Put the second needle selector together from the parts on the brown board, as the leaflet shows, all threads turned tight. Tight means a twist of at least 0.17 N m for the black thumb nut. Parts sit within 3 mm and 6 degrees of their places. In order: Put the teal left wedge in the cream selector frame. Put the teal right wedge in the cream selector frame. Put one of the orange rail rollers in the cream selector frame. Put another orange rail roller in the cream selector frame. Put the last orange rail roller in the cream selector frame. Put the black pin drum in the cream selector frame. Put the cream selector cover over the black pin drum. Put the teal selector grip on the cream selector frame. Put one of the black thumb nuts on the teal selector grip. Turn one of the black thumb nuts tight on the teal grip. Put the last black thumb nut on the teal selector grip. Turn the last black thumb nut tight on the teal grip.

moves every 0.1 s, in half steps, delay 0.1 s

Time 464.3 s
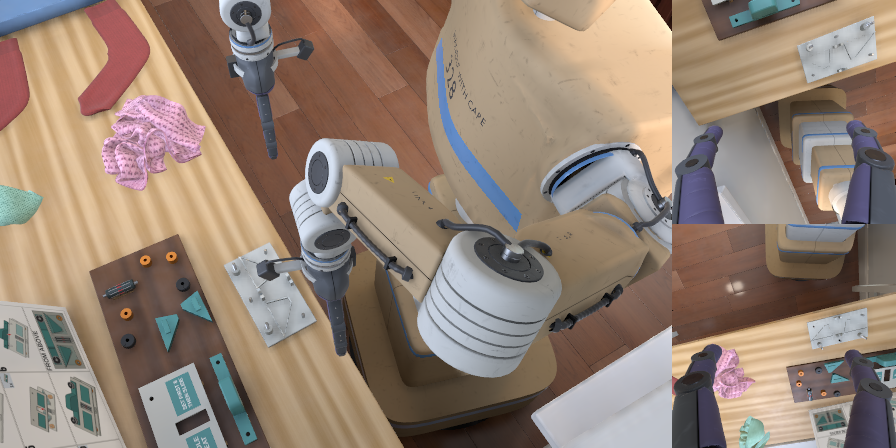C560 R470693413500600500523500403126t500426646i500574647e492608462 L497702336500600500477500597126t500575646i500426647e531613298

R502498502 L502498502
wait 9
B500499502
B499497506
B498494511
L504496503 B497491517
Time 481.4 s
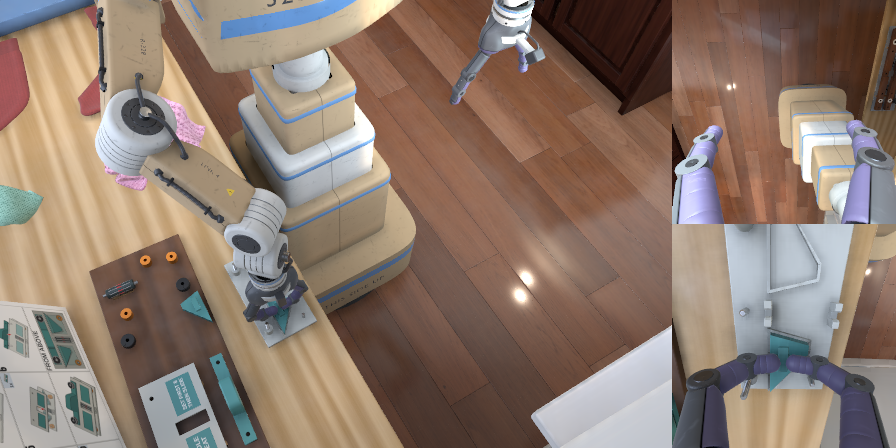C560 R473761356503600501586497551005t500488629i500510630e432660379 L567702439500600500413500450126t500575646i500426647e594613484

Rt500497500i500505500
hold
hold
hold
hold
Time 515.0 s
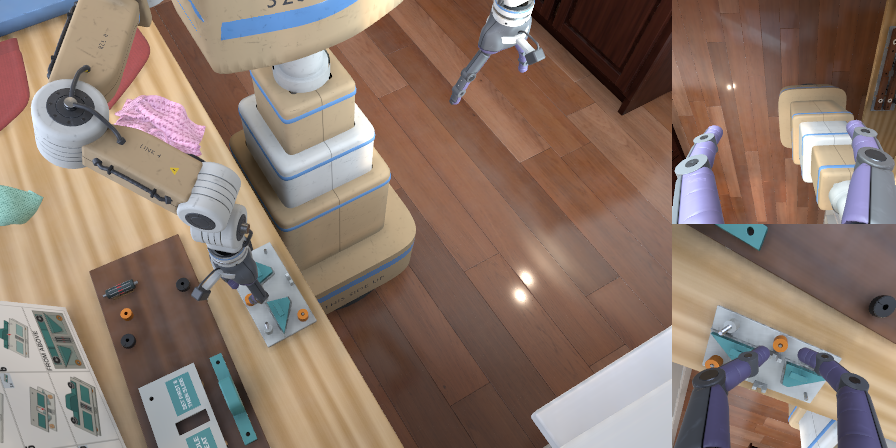C560 R455747360501600499419501559029t500477646i500523647e410653379 L567702439500600500413500450126t500575646i500426647e594613484

R408466491502484502500
R396484490502484500500
R393490487500484500500
R395492487500484500500
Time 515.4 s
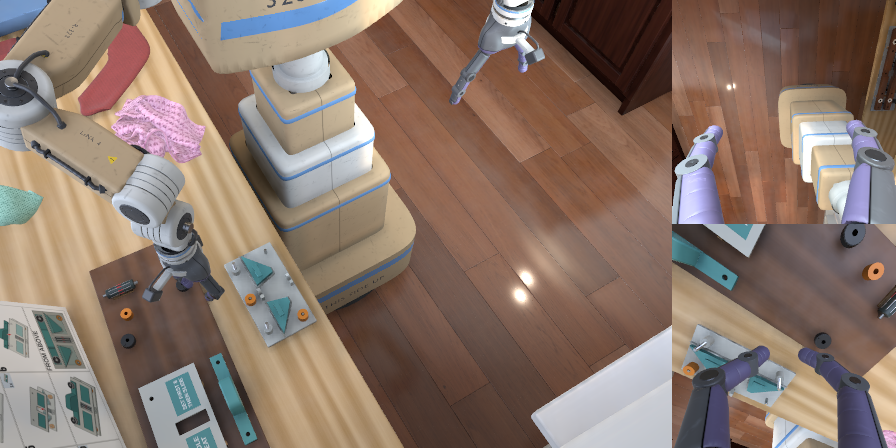C560 R433742358500600500413500549030t500477646i500523647e392650384 L567702439500600500413500450126t500575646i500426647e594613484

R394494489500484502500
R396496490500486502500
R407500489500486500500
R422512493500486500500
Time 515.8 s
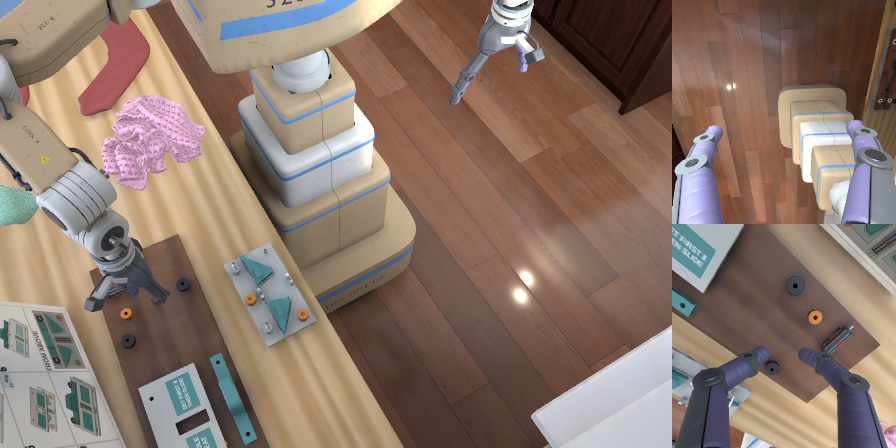C560 R413742355500600500409500540030t500477646i500523647e382650390 L567702439500600500413500450126t500575646i500426647e594613484

R444526496500490502500
R470528498498494502500
R488524500498496502500
R498514502
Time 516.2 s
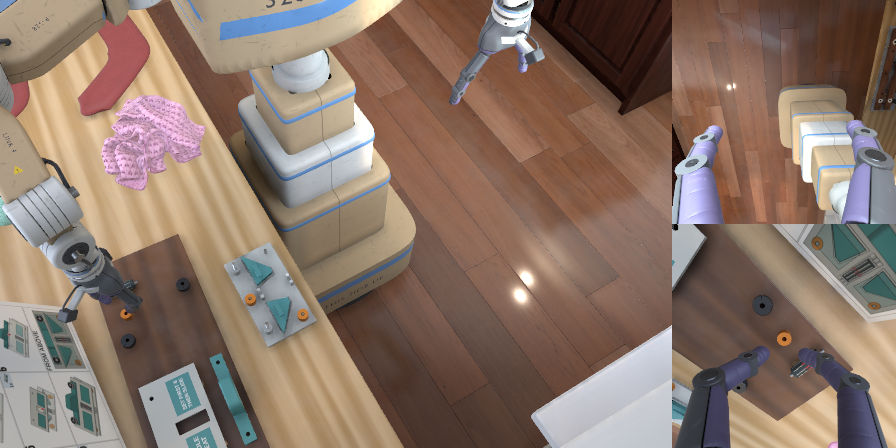C560 R403748354500600500406500534030t500477646i500523647e377653393 L567702439500600500413500450126t500575646i500426647e594614484

hold
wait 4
R502496502
hold
hold
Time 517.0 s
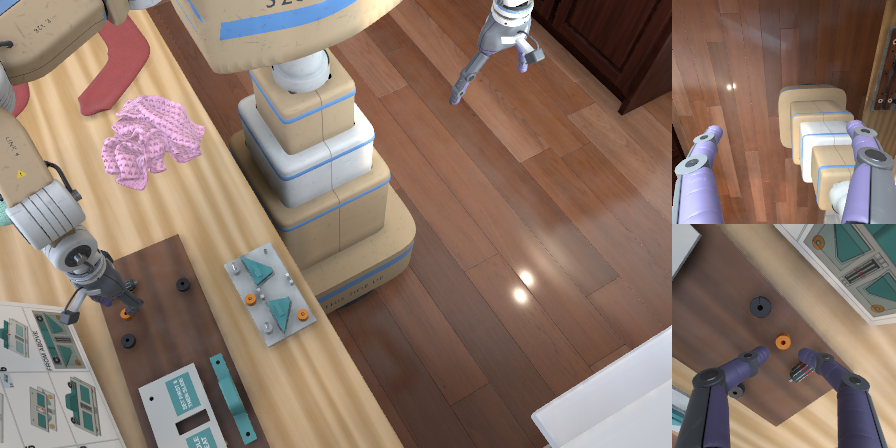C560 R403749354500600500406500533030t500477646i500523647e377653393 L567702439500600500413500450126t500575646i500426647e594614484

R504504503
R503512505
R501520504
R501524504
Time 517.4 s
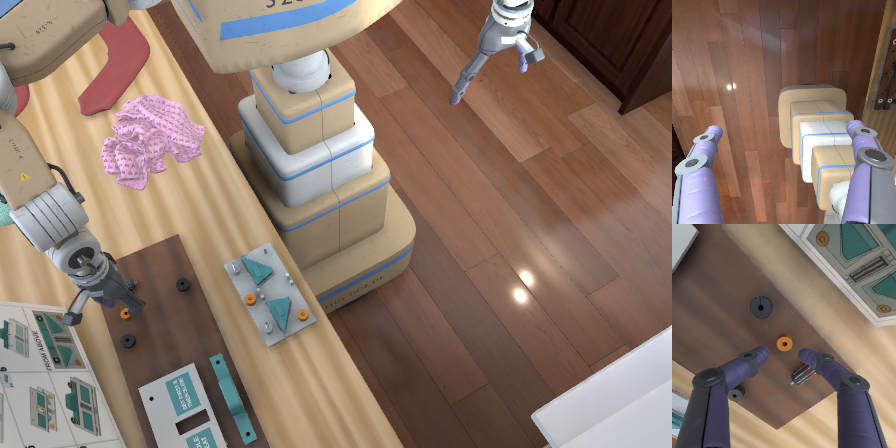C560 R403753354500600500406499533030t500477646i500523647e378654393 L567702439500600500413500450126t500575646i500426647e594614484

R502524502
R500520502
R500514502
R502508502
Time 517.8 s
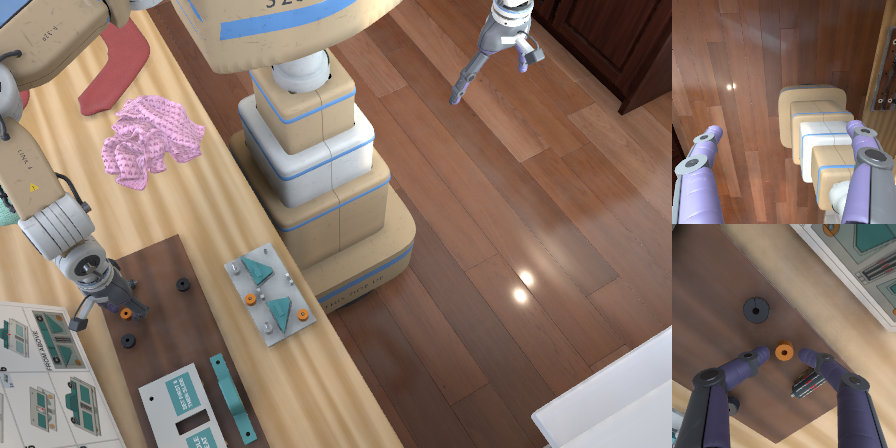C560 R403757354500600500406499534030t500477646i500523647e380656392 L567702439500600500413500450126t500575646i500426647e594614484

hold
R499498504
hold
hold
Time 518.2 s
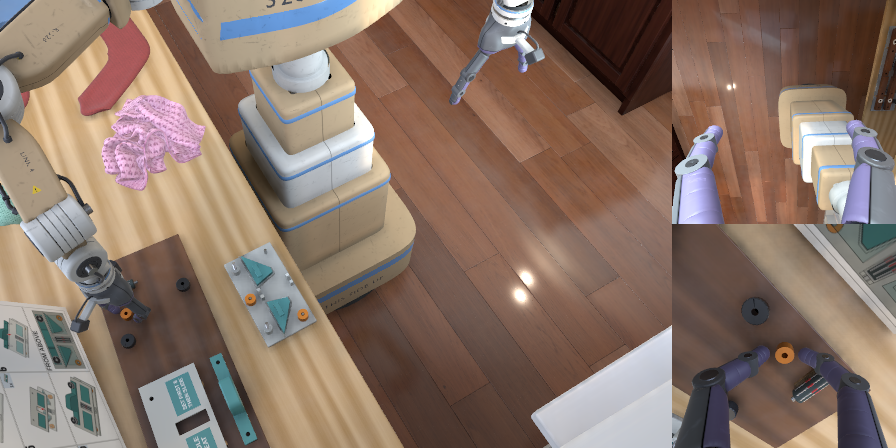C560 R403758354500600500406500533030t500477646i500523647e380657392 L567702439500600500413500450126t500575646i500426647e594614484

Rt500506500i500494500
hold
Rt500506500
Rt500506500i500494500
Rt500506500i500494500
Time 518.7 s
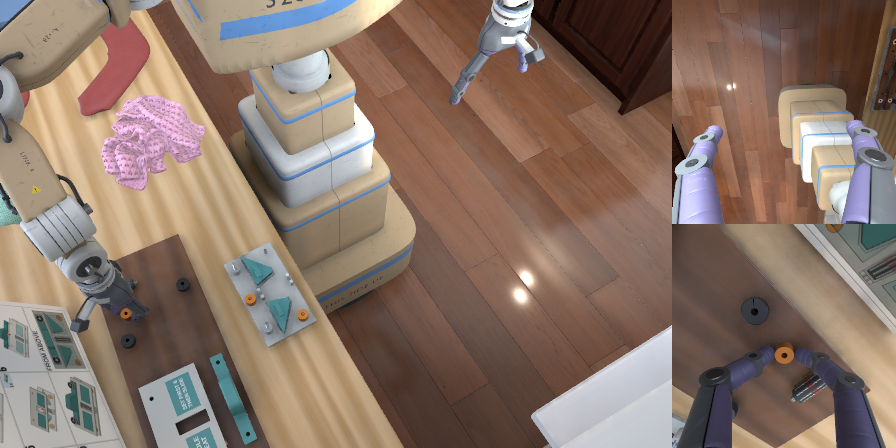C560 R403758354500600500406500533017t500484647i500517647e380657392 L567702439500600500413500450126t500575646i500426647e594614484

Rt500503499i500495498
Rt500507496i500487494
Rt500512494i500480491
R502496502t500513494
R502488502t500514494i500481492e507490493
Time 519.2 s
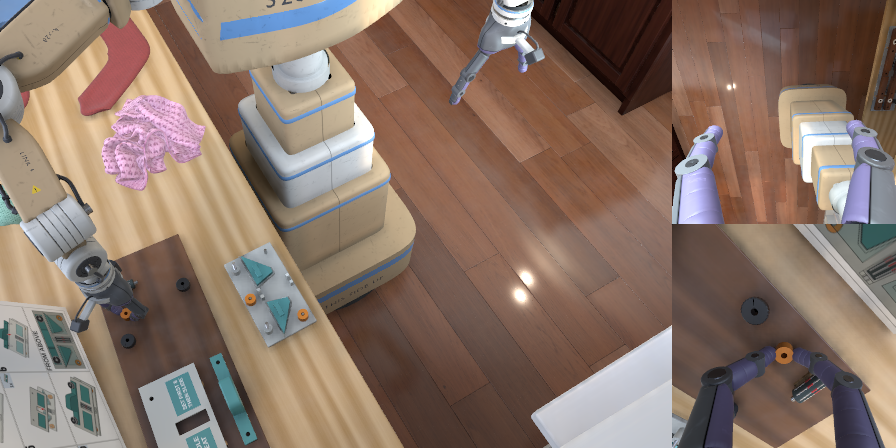C560 R403758354500600500406500533015t500484646i500515646e380657392 L567702439500600500413500450126t500575646i500426647e594614484

R502478502e502484498
R505462505t500513495e496486501
R515452510
R537450521
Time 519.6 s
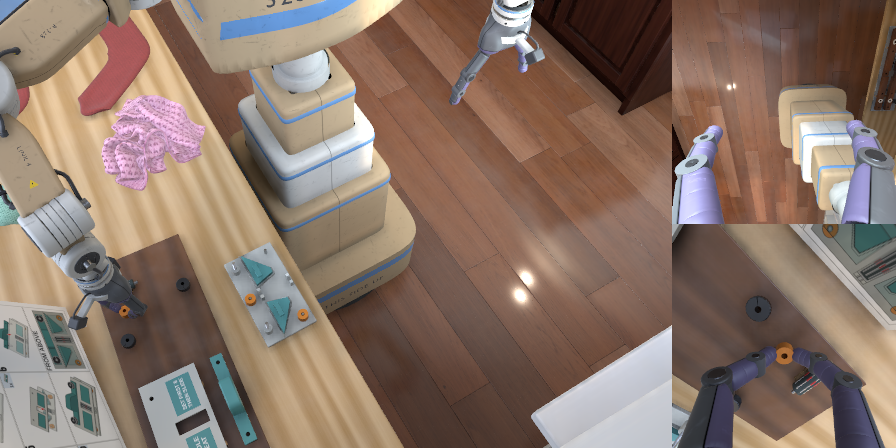C560 R404753354500600500406500533014t500485646i500515646e378653393 L567702439500600500413500450126t500575646i500426647e594613484

R558456534
R577470543
R590484551
R590492553
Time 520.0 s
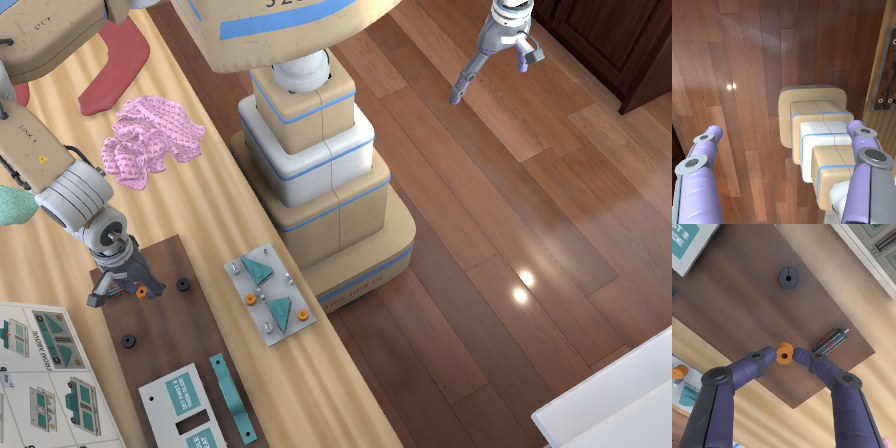C560 R418746361500600499406500533014t500485646i500516646e382651390 L567702439500600500413500450126t500575646i500426647e594613484

R592494551
R594494551
R594496553e571494467
R594496553
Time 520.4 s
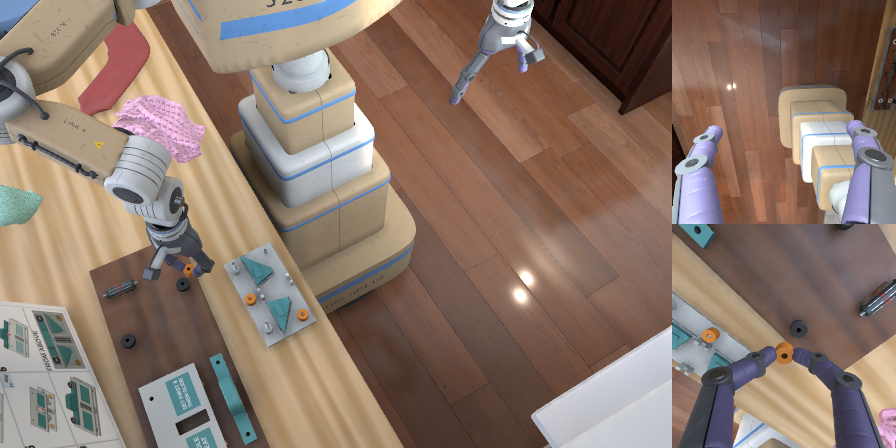C560 R438745372499600499406500533014t500485646i500516646e395651383 L567702439500600500413500450126t500575646i500426647e594613484

R590496551
R586504550
R579512545
R556522532
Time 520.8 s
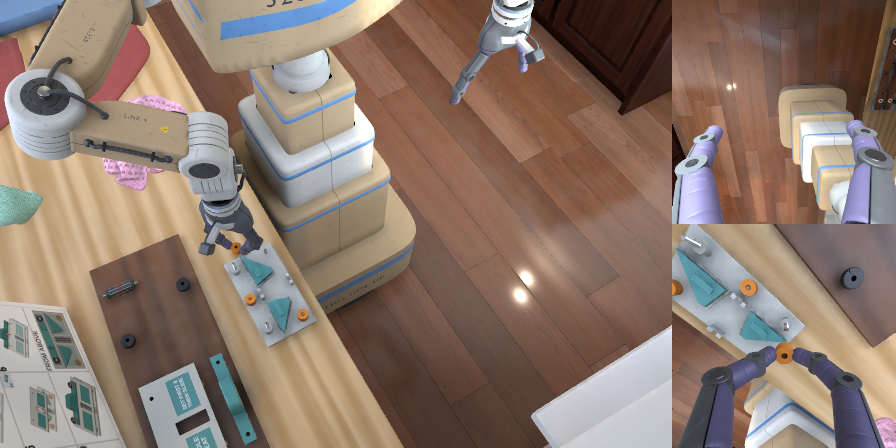C560 R457746383499600500406499533014t500485646i500516646e413653379 L567702439500600500413500450126t500575646i500426647e594613484

R537528521
R518526513
R505520505
R500510502
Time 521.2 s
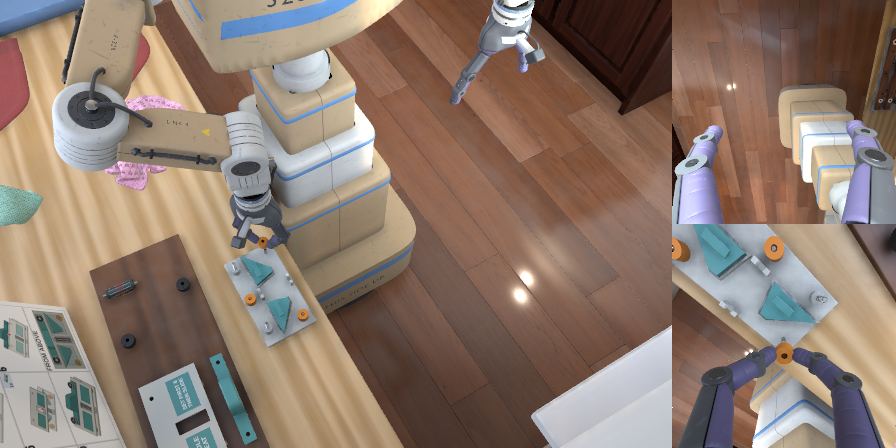C560 R465752387499600500406499533014t500485646i500516646e419657378 L567702439500600500413500450126t500575646i500426647e594613484

hold
hold
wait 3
R498498502
hold
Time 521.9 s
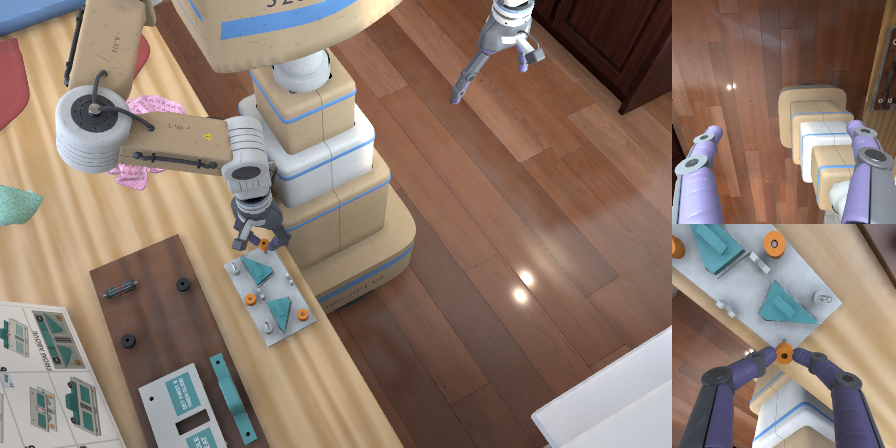C560 R465753387500600500406500533014t500485646i500516646e419658378 L567702439500600500413500450126t500575646i500426647e594613484

hold
hold
R500504502
R500510500
R500510500
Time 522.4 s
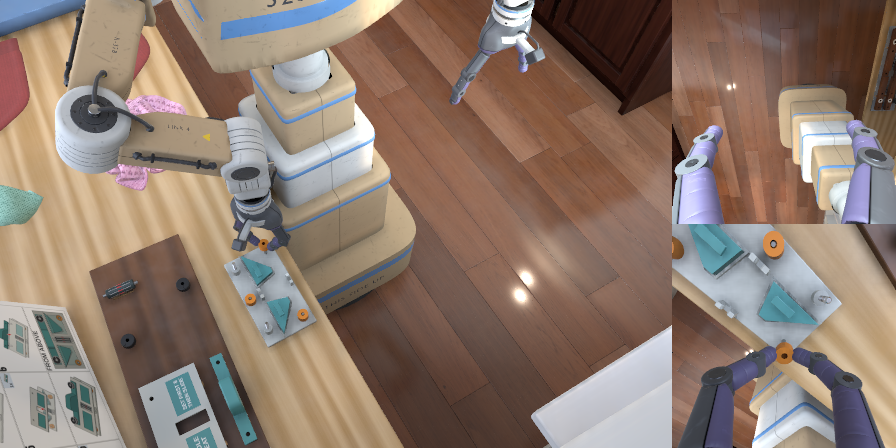C560 R464754387500600500406500533014t500485646i500516646e419658379 L567702439500600500413500450126t500575646i500426647e594613484

R500508502
R500508502
R500508502
R500508502
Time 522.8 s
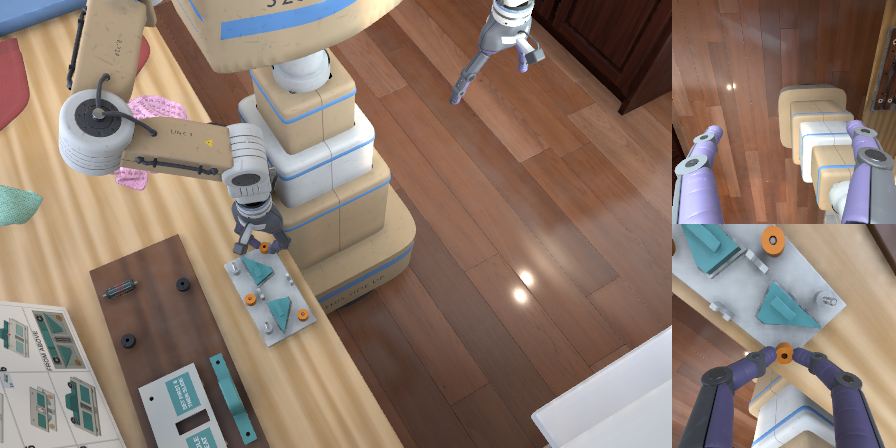C560 R465757386500600500406500533014t500485646i500516646e419660379 L567702439500600500413500450126t500575646i500426647e594613484

R500510502
R500508502
R500504502
R500502502
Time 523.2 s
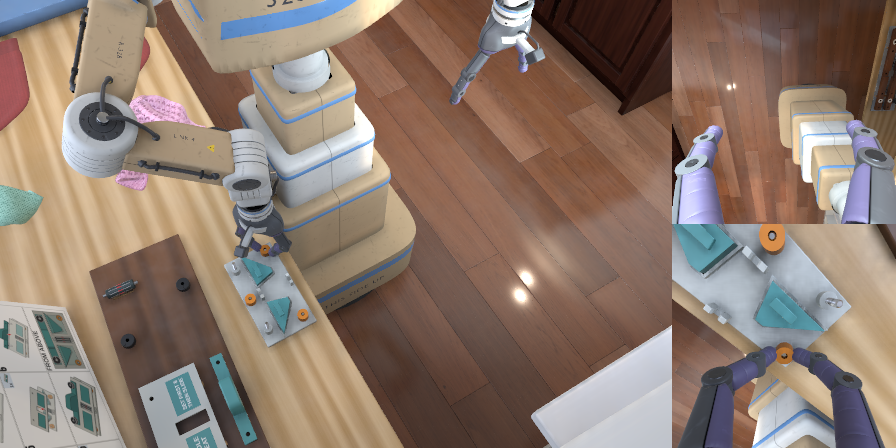C560 R465759386500600500406500533014t500485646i500516646e420661379 L567702439500600500413500450126t500575646i500426647e594613484

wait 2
Rt500510496i500485494
Rt500503499i500495499
Rt500499500i500501500
Rt500497500i500503500
Rt500496500i500504500
hold
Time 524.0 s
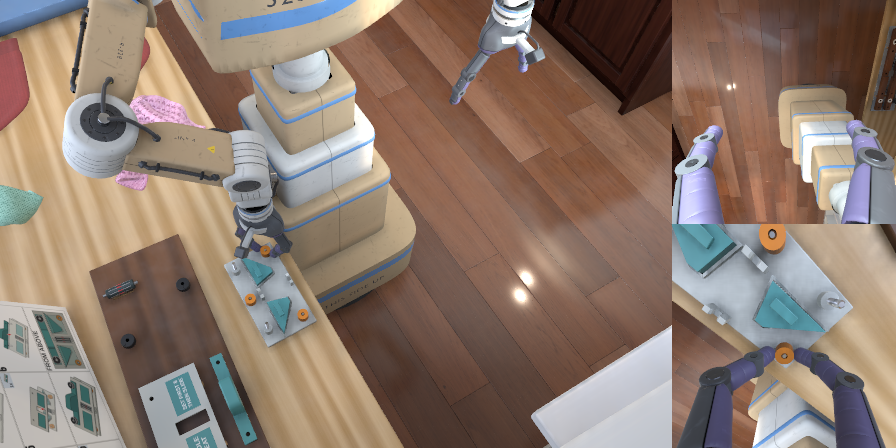C560 R465759386500600500406500533021t500481646i500519646e420662379 L567702439500600500413500450126t500575646i500426647e594613484

Ri500502500
hold
Ri500501500
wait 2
R500488502500500502500t500497500i500502500
R498476502
R498460502500504500500
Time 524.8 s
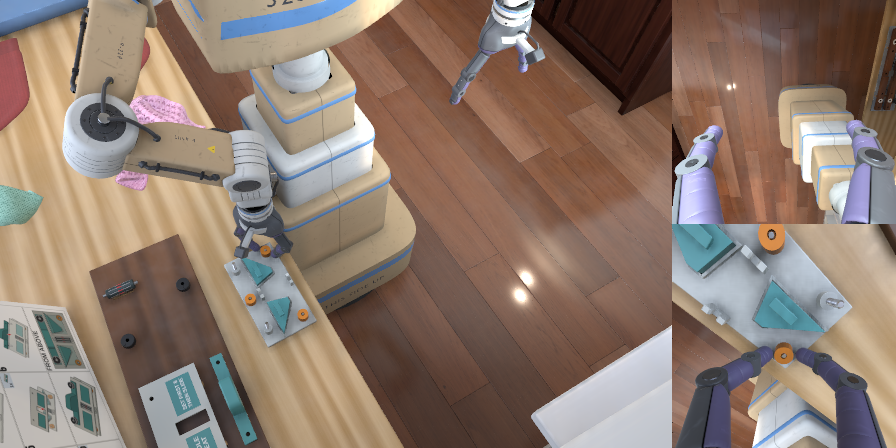C560 R465758386499600500406499533026t500479646i500521646e420660379 L567702439500600500413500450126t500575646i500426647e594613484

R490448499500510500500
R471440494500518500500
R447438487500524500500e443450504
R424452477500526500500e426450510
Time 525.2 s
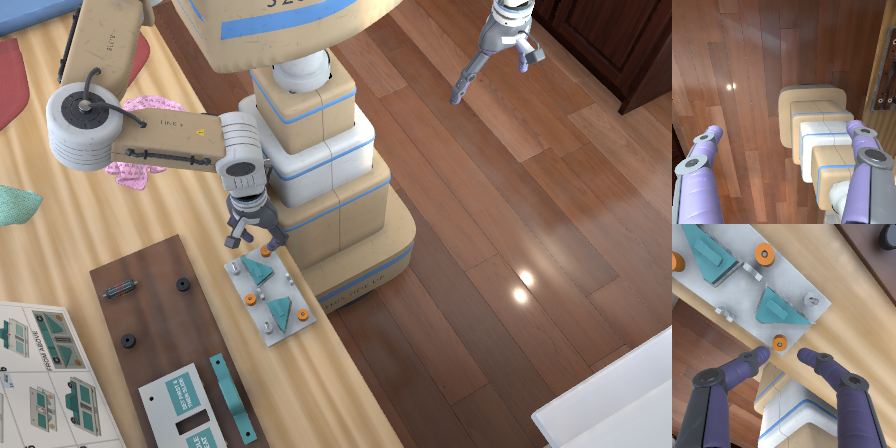C560 R460747385500600500410500543028t500477646i500522646e411652379 L567702439500600500413500450126t500575646i500426647e594613484

R409472473502528500500e410474520
R401486474502530500500e403494531
R395490471500530500500e402496537
R395496471500528500500
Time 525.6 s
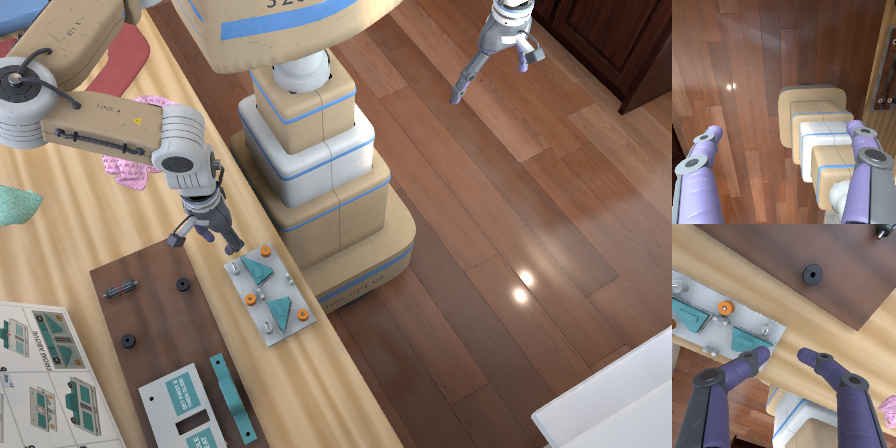C560 R443742380500600500419500559028t500477646i500522646e395648383 L567702439500600500413500450126t500575646i500426647e594613484

R399496472500528502500
R397494472500530502500
R401494472500528502500
R407500475500526502500
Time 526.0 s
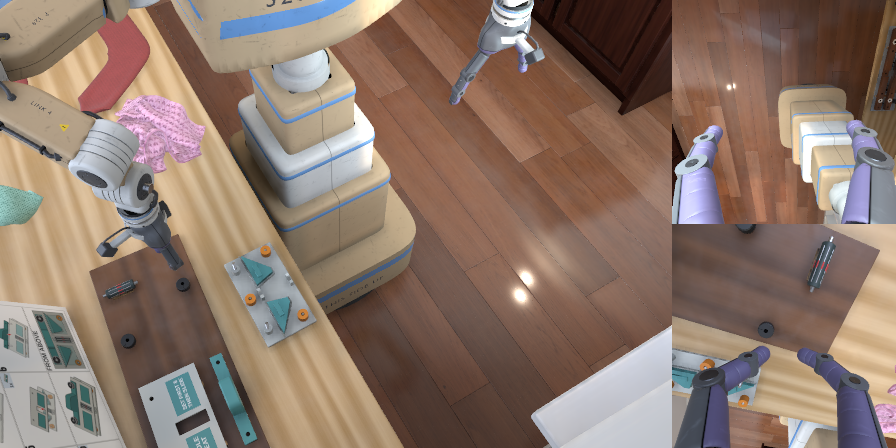C560 R420741373501600501434500575028t500477646i500522646e376650394 L567702439500600500413500450126t500575646i500426647e594613484

R416510476498526502500
R436524483498522502500
R459532490500516502500
R482526496500510502500
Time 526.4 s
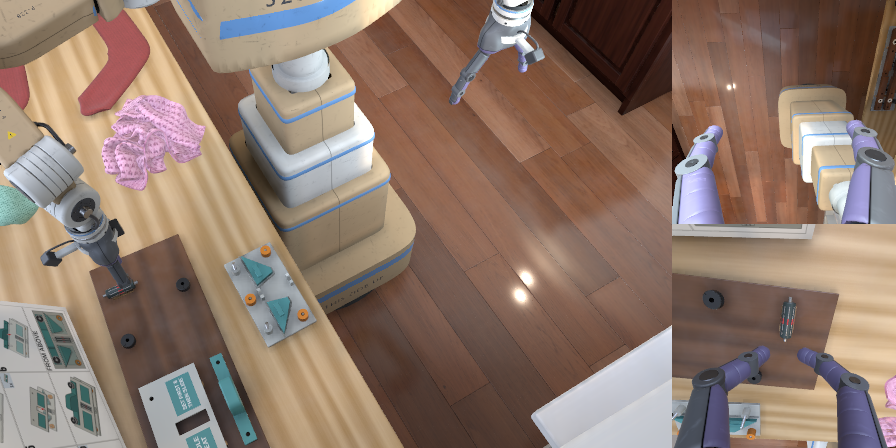C560 R402744368500600501449500586028t500477646i500522646e368652402 L567702439500600500413500450126t500575646i500426647e594613484

R494520499
hold
R501500504498500500500
hold
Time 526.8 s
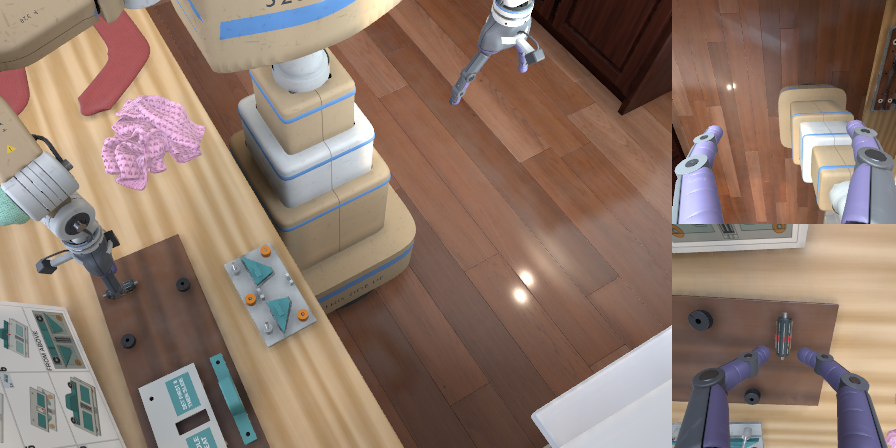C560 R399749367500600501453499588028t500477646i500522646e368653402 L567702439500600500413500450126t500575646i500426647e594613484

hold
R500496502
hold
R502500502
R502508502500502500500
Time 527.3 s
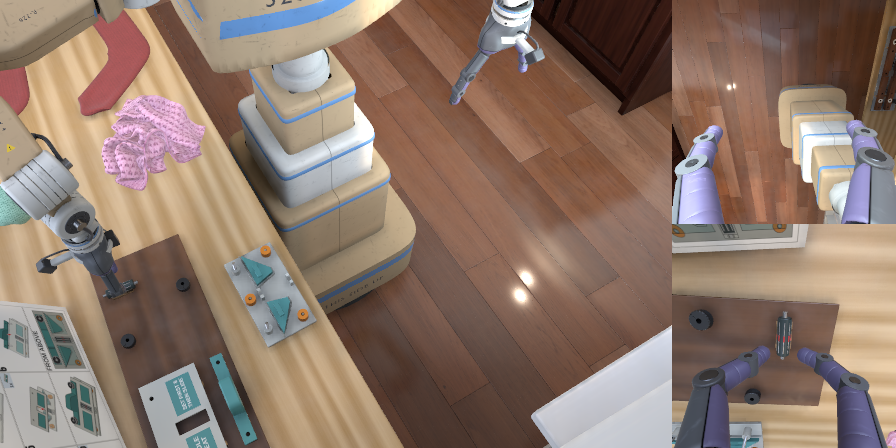C560 R399750367500600500453500588028t500477646i500522646e368653402 L567702439500600500413500450126t500575646i500426647e594613484

R502516502
R502522502
R502524502
R500522502
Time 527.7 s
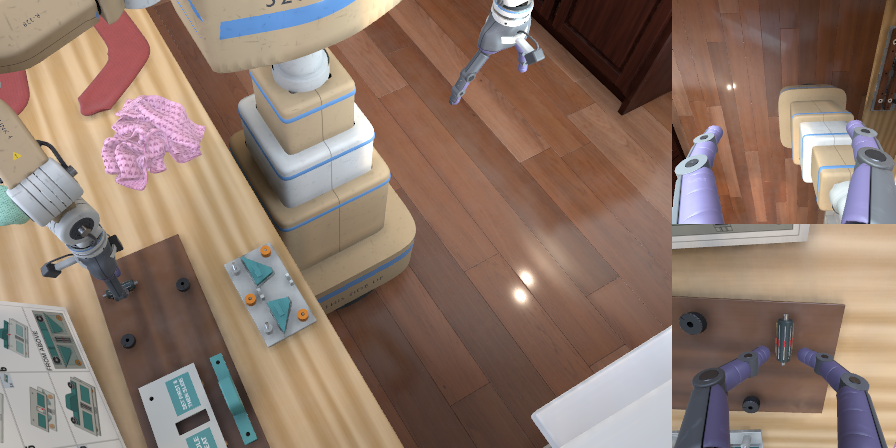C560 R400754367500600501454499589028t500477646i500522646e370654400 L567702439500600500413500450126t500575646i500426647e594613484

R500516502
R501512504
R501506504
hold
